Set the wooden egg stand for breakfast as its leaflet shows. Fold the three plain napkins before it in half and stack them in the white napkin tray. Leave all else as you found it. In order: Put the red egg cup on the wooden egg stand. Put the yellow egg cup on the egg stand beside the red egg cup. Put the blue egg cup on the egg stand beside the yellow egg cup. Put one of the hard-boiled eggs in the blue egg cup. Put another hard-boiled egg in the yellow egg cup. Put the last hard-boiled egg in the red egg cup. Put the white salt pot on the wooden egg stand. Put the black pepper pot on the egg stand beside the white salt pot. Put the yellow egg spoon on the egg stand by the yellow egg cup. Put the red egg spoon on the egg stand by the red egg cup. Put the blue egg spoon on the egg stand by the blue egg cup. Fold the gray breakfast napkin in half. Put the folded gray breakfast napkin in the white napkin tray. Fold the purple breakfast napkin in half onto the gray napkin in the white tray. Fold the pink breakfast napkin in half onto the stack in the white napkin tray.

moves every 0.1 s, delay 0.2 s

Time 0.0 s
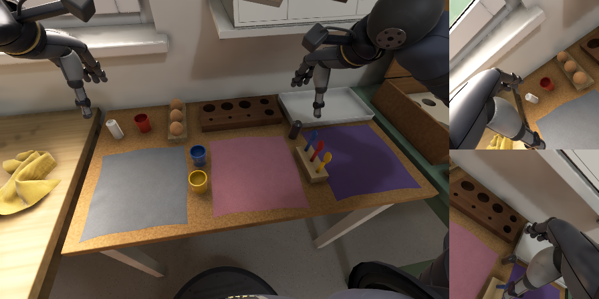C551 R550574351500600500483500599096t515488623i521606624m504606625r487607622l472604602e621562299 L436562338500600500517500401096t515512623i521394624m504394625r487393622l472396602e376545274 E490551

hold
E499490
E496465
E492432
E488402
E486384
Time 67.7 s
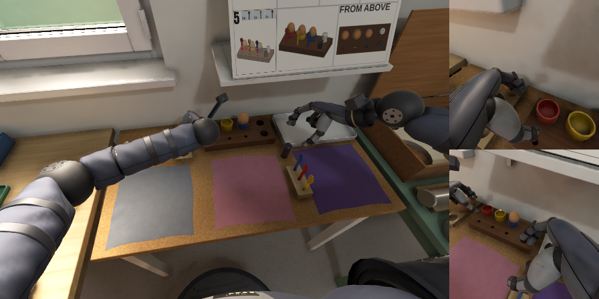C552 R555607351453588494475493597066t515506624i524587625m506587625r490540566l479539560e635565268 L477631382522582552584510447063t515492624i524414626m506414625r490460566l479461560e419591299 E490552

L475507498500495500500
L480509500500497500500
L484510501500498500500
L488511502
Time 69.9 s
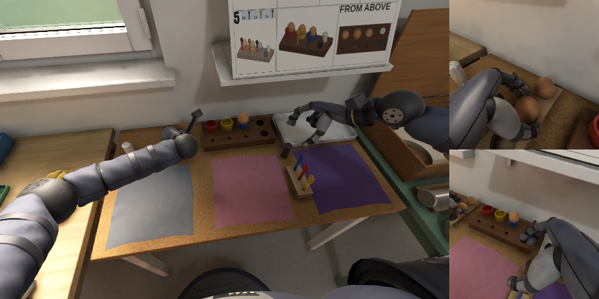C552 R555606351453588494475493597066t515506624i524587625m506587625r490540566l479539560e635565268 L460645381516582554590510457055t515489624i524418626m506419625r490460566l479461560e414596294 E490552

L500500500i500505500m500505500
Li500506500m500505500
Li500506500m500505500
Li500506500m500505500
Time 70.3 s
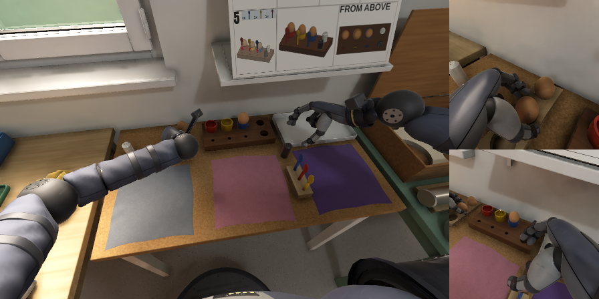C552 R555606351453588494475493597066t515506624i524587625m506587625r490540566l479539560e635565268 L460645381516582555590510458049t515489624i524425626m506426625r490460566l479461560e414596294 E490552

Li500506500m500505500
Li500506500m500505500
Li500506500m500501500
hold
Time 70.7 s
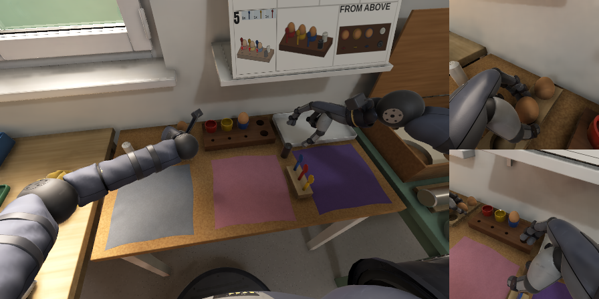C552 R555606351453588494475493597066t515506624i524587625m506587625r490540566l479539560e635565268 L460645381516582555590510458043t515489624i524432626m506431626r490460566l479461560e414596294 E490552

Lt500493500i499503499m500503499
Lt500489499i499504498m500505498r500500498l500500498
Lr500500497
Lt500489499i499505499m500505499r500500497l501500497
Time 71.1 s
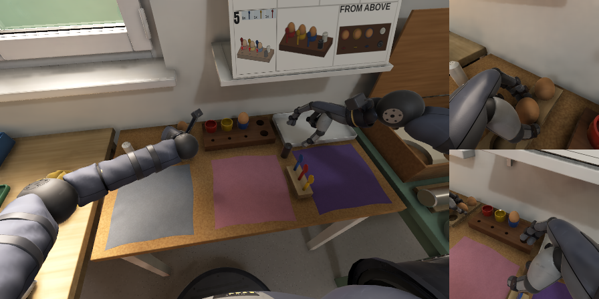C552 R555607351453588494475493597066t515506624i524587625m506587625r490540566l479539560e635565268 L460645381516582555590510458041t516488625i524434626m507432625r490460566l479461559e414596294 E490552

Lt499489499r500500497
Lt499488499i499506499m499506499r500500497l501499497
Lm499506498r500500497
Lr500500497l500500498
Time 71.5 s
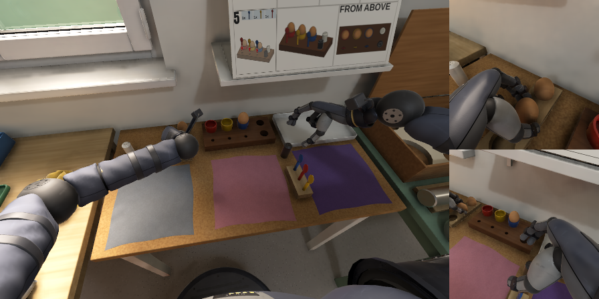C552 R555606351453588494475493597066t515506624i524587625m506587625r490540566l479539560e635565268 L460645381516582555590510458040t516488624i523434626m506432625r490460562l479461556e414596294 E490552

Lt500486498i500507498m500508498r500499497l500500498
Li500507498l500500498
L500498500r500499498l500499498
L500497500
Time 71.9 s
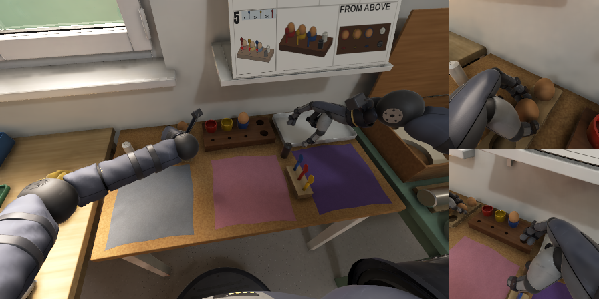C552 R555606351453588494475493597066t515506624i524587625m506587625r490540566l479539560e635565268 L460645381516582554590510458034t516484624i524436625m506434625r490460558l479460553e414596294 E490552

L500494500t500490499i499505499r499499499l500499499
L500491500t500491499i499504499m500505498l500499499
L501489499r500499499
L503487498r500498499
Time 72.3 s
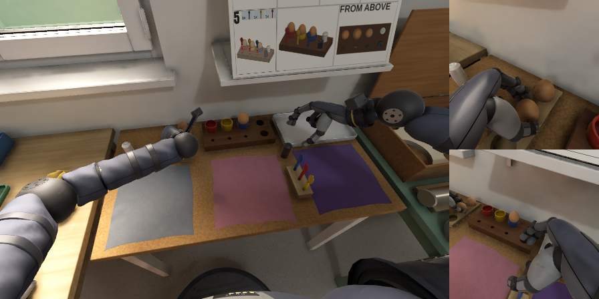C552 R555606351453588494475493597066t515506624i524587625m506587625r490540566l479539560e635565268 L460643381516582554590510458034t516485624i524437625m506434625r490459557l478459551e413596294 E490552

L506487498500501501500
L510487497500503501500
L515487496500504500500
L519487495500505500500e502493505
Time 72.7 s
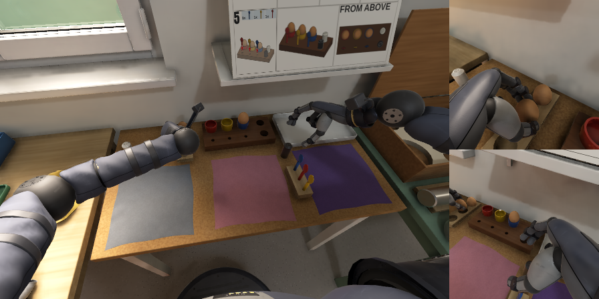C552 R555606351453588494475493597066t515506624i524587625m506587625r490540566l479539560e635565268 L463638379517582554589511456034t516485624i524437625m506434625r490457556l478459551e413594295 E490552

L524488496500508500500
L527491499500510500500
L529492502500512499500
L530494505500513500500
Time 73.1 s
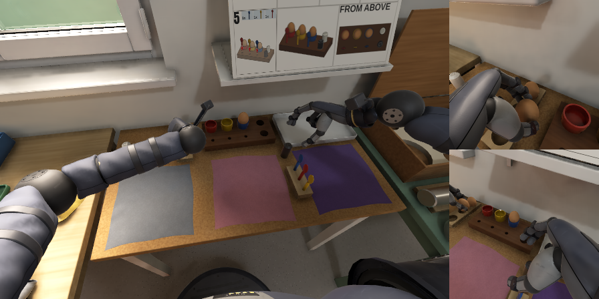C552 R555606351453588494475493597066t515506624i524587625m506587625r490540566l479539560e635565268 L473633378523582552583511446034t516485624i524437625m506434625r490457556l478459551e415592297 E490552

L530496507500513500500e510493508
L530497509500513500500
L528497512500513500500t501489499i499505499m500506498
L526498514500511499500t501488499
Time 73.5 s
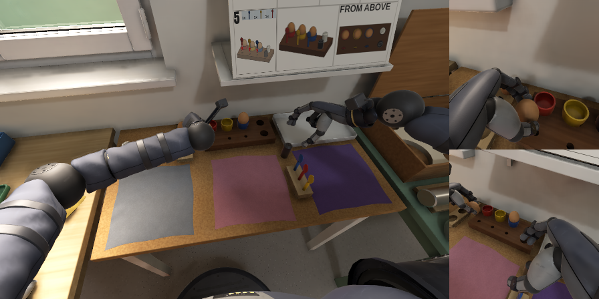C552 R555606351453588494475493597066t515506624i524587625m506587625r490540566l479539560e635565268 L487631381533582546571511431034t516485624i524437625m506434625r490457556l478459551e420590300 E490552

L522498516500507499500t501487499i499506499m499507498
L517498517500504500500t501487498e518493508
L514499517500503500500i499506498
L511499517
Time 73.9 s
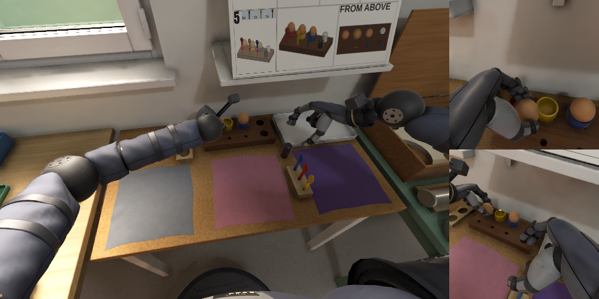C552 R555606351453588494475493597066t515506624i524587625m506587625r490540566l479539560e635565268 L497630388538583541562510422033t516484625i524437626m506434625r490457556l478459551e428588303 E490552

L509499515
L507499513
L505500510
L503500506
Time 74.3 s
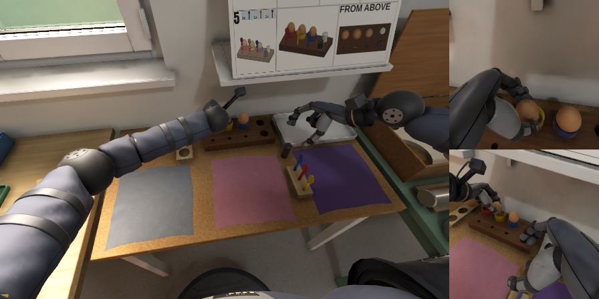C552 R555607351453588494475493597066t515506624i524587625m506587625r490540566l479539560e635565268 L502630395539583541561510421033t516484624i524437625m506435625r490457556l478459551e435586305 E490552

L501499504t501491499i499504499m500505498
hold
Lt500491499
L500500500
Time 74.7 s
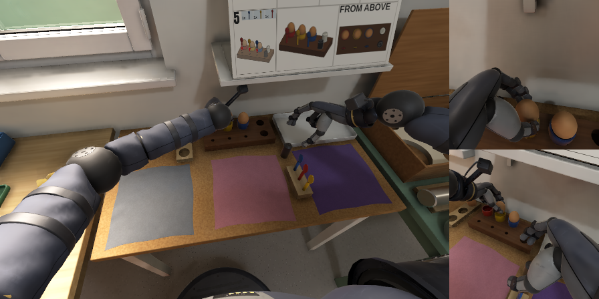C552 R555607351453588494475493597066t515506624i524587625m506587625r490540566l479539560e635565268 L503630397539582541561510421034t517485624i523437625m506435625r490457556l478459551e437586306 E490552

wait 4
L499501500
L499502500
L499504500
L499504500
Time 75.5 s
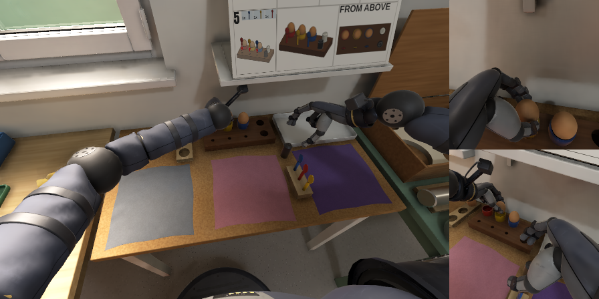C552 R555607351453588494475493597066t515506624i524587625m506587625r490540566l479539560e635565268 L503631397539582541561510421034t517485624i523437625m506435625r490457556l478459551e437586306 E490552

L499505500
L499506500
L500506500
L500505500
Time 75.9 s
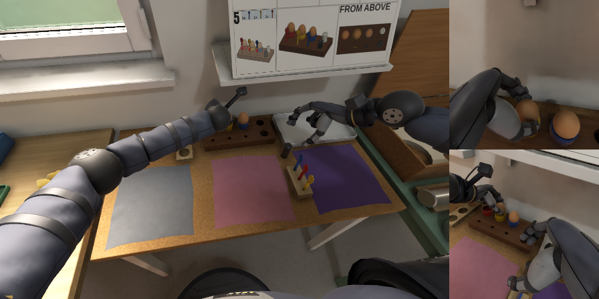C552 R555607351453588494475493597066t515506624i524587625m506587625r490540566l479539560e635565268 L502633397539582541561510421034t517485624i523437625m506435625r490457556l478459551e438587305 E490552

L500505500
L500504500t499490499
hold
L499501500
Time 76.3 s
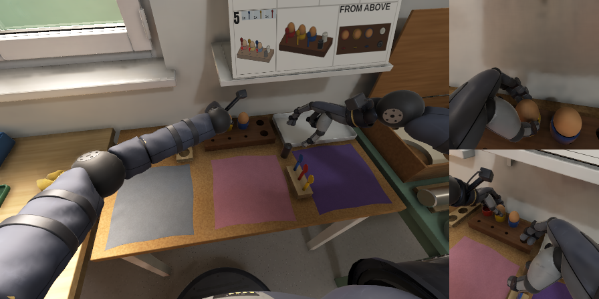C552 R555607351453588494475493597066t515506624i524587625m506587625r490540566l479539560e635565268 L502635397539582541561510421034t517485624i523437625m506435625r490457556l478459551e438588305 E490552

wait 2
L500500500t499495500i500502500m500502500
Lt499500500i500501500m500501500
Lt500501500i500498500m500498500
Lt500502500i500497500m500497500
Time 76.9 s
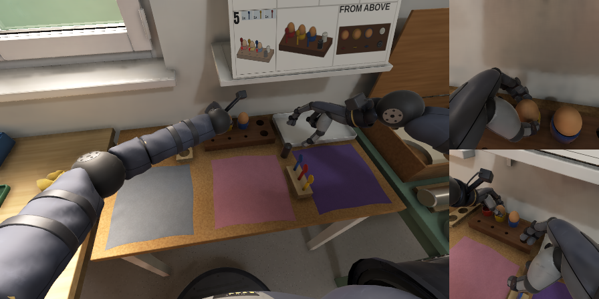C552 R555607351453588494475493597066t515506624i524587625m506587625r490540566l479539560e635565268 L502635397539582541561510422035t516486625i523437626m506435625r490457556l478459551e438589305 E490552

L500499500t500503500i500495500m500496500
Lt500507500i500488500m500488500r500501502l500501501
Lt500512500i500479500m500481500r500500504l501503503
Lt499507500r500502506l500502505
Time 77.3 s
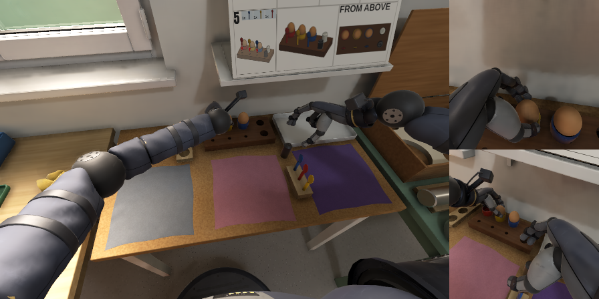C552 R555607351453588494475493597066t515506624i524587625m506587625r490540566l479539560e635565268 L502635397539582541561510421042t516489625i523433626m506431625r490457556l478459551e438588305 E490552

Lt499501500r500501503
Lt499496500r500503504l500500502
Lr500502503l501500502
Lr500501503
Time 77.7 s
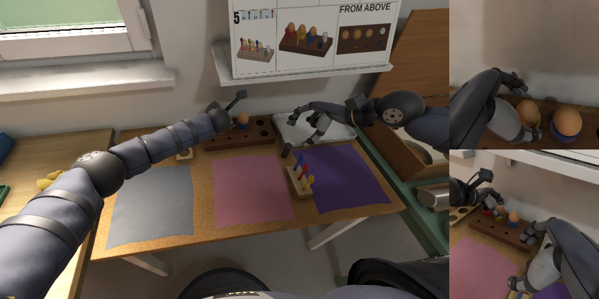C552 R555607351453588494475493597066t515506624i524587625m506587625r490540566l479539560e635565268 L502635397539582541561510421068t515496625i523413626m506413625r490459561l478461556e438588305 E490552

Lr500500502l501500502
Ll500500502
L500499499r500499501
L498498498
L497496498l500500501e494496501
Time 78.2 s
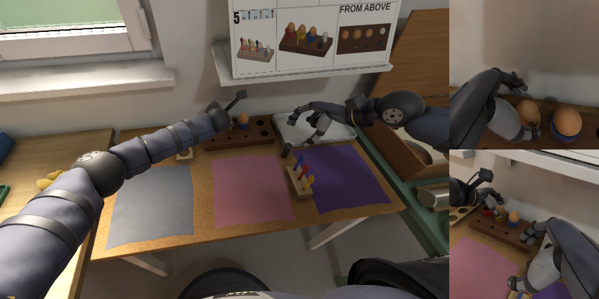C552 R555607351453588494475493597066t515506624i524587625m506587625r490540566l479539560e635565268 L502635397539582541561510421065t515494625i523413626m506413625r490460566l479461559e438588305 E490552

L494495496e490495501
L492494494
L489495492
L486495491500499500500
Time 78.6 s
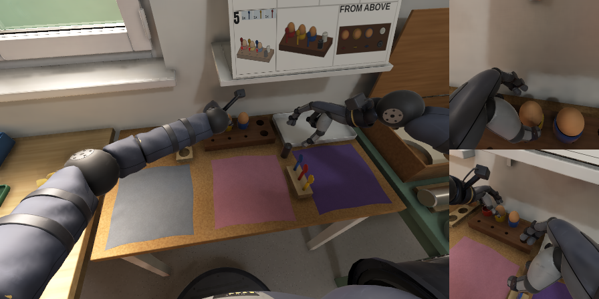C552 R555607351453588494475493597066t515506624i524587625m506587625r490540566l479539560e635565268 L500633395539582541561510422065t515494625i523413626m506413625r490460566l478461560e434587305 E490552

L482496490500497500500
L479497490500495500500
L477499493500492500500
L475500496500489500500e490500497
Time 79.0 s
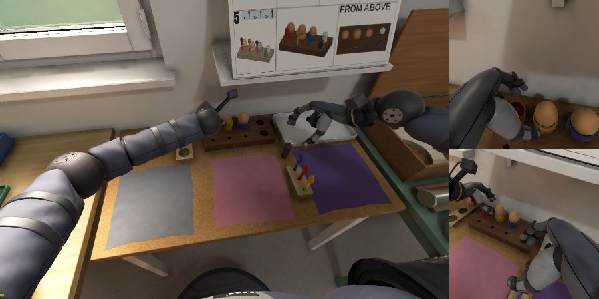C552 R555607351453588494475493596066t515506624i524587625m506587625r490540566l479539560e635565268 L492631391537582543565511424065t515494625i523413626m506413625r490460566l478461560e426588303 E490552

L474500499500487500500
L474500501500485500500
L474501501500484500500
L474501502500484500500
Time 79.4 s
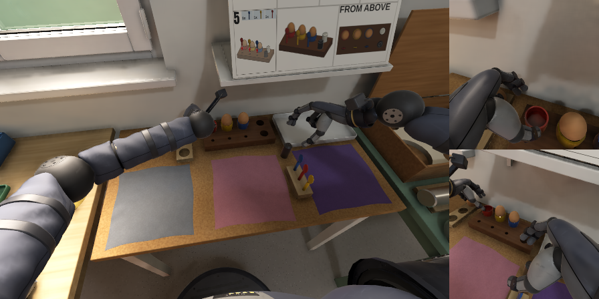C552 R555607351453588494475493597066t515506624i524587625m506587625r490540566l479539560e635565268 L481631390528582549578510438065t515494625i523413626m506413625r490460566l478461560e423589302 E490552

L474502502499485500500e501499501
L475502503500487500500
L477503504500490501500
L480505504500492501500
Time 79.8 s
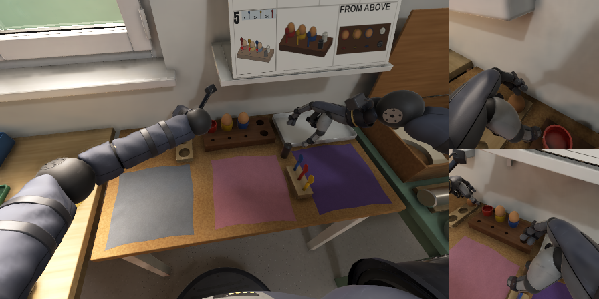C552 R555607351453588494475493597066t515506624i524587625m506587625r490540566l479539560e635565268 L469632392517582554590510457065t515494625i523413626m506413625r490460566l478461560e423589302 E490552

L483505505500495500500
L486505505500497500500
L489504504
L493503502
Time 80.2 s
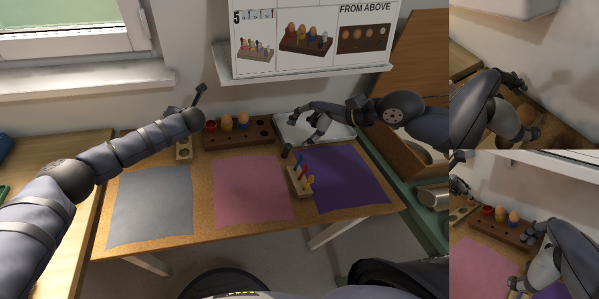C552 R555606351453588494475493597066t515506624i524587625m506587625r490540566l479539560e635565268 L461634394511582555593511465065t515494625i523413626m506413625r490460566l478461560e423590301 E490552

L495502501
L498501501
hold
L500500500
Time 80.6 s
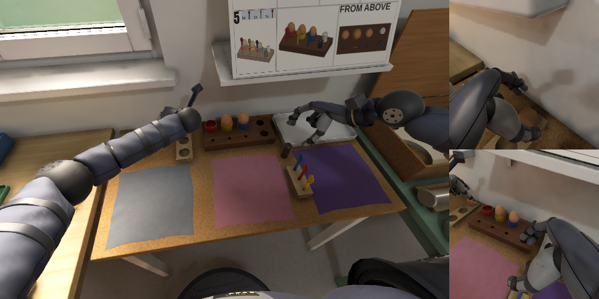C552 R555606351453588494475493597066t515506624i524587625m506587625r490540566l479539560e635565268 L458635395511582556593511466065t515494625i523413626m506413625r490460566l478461560e422590301 E490552

hold
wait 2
L500501500
L500503500
L501505500
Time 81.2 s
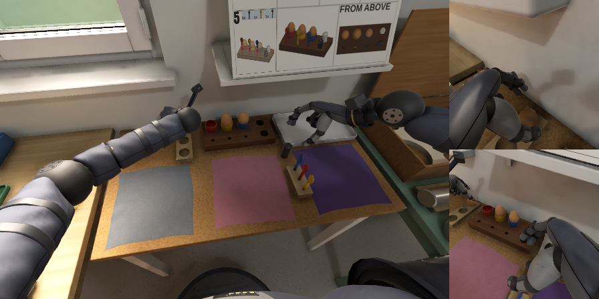C552 R555606351453588494475493597066t515506624i524587625m506587625r490540566l479539560e635565268 L458635395511582556593511465065t515494625i523413626m506413625r490460566l478461560e422590301 E490552

L500508499
L500510499
L499511500e502501500
L500512500
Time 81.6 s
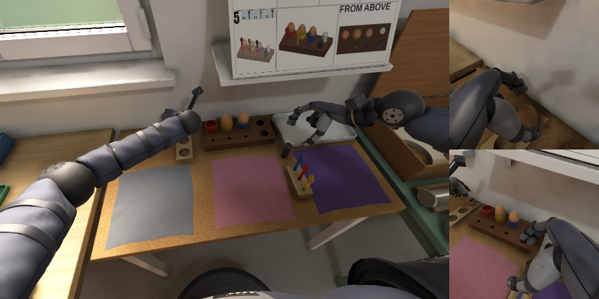C552 R555606351453588494475493597066t515506624i524587625m506587625r490540566l479539560e635565268 L458638395511582556593511465065t515494625i523413626m506413625r490460566l478461560e423592300 E490552

L500511499
L500511499
L499508500
L500505500
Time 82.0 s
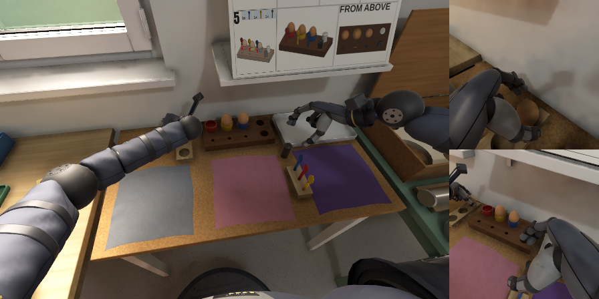C552 R555607351453588494475493597066t515506624i524587625m506587625r490540566l479539560e635565268 L458644394511582556593511465065t515494625i523413626m506413625r490460566l478461560e424593300 E490552

L500503499
L500502499
hold
hold
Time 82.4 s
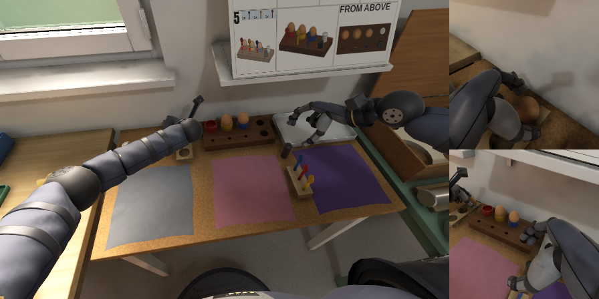C552 R555607351453588494475493597066t515506624i524587625m506587625r490540566l479539560e635565268 L458645394511582556593511465065t515494625i523413626m506413625r490460566l478461560e425594299 E490552

hold
Lt500497500i500504500m501505500
hold
L500500500i500504500m500505500
Lt500497500i500504500m500505500
Li500505500m500505500
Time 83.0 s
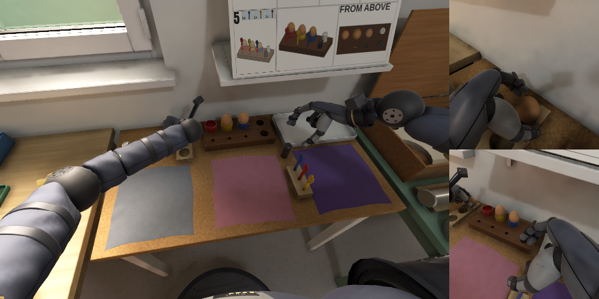C552 R555607351453588494475493597066t515506624i524587625m506587625r490540566l479539560e635565268 L458645394511582556593511465059t515491625i523417626m507417625r490460566l478461560e425594299 E490552

Lt500497500i500505500m500505500
Lt500497500i500505500m500505500
Lt500496500i500505500m500505500
Lt500496500i500505500m500505500
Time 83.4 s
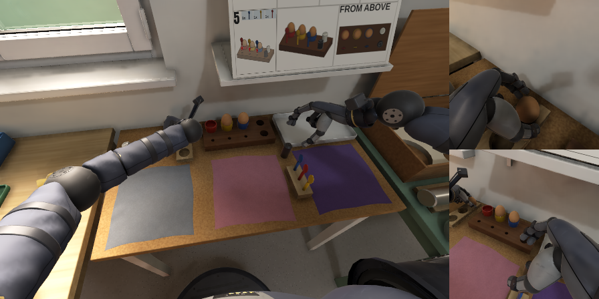C552 R555607351453588494475493597066t515506624i524587625m506587625r490540566l479539560e635565268 L458645394511582556593511465051t515488625i523422626m506423625r490460566l478461560e425594299 E490552

Lt500501500i500506500m500505500
Li500506500m500505500
Li500506500m500501500
Li500506500
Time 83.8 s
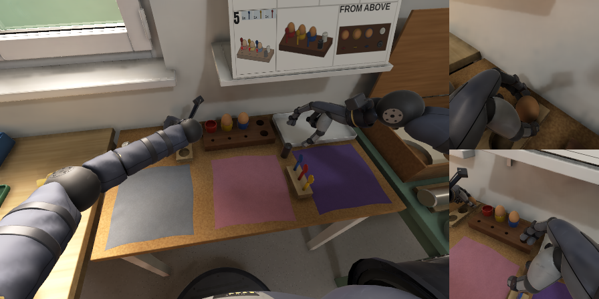C552 R555607351453588494475493597066t515506624i524587625m506587625r490540566l479539560e635565268 L458645394511582556593511465043t515487625i523429626m506429626r490460566l478461560e425594299 E490552

Lt500494499i500502499m500502499
Lt500489499i500503499m500505499r500500498l501499498
Lt500485498i499505498m500507498r500500497
Lr500500497l501499497
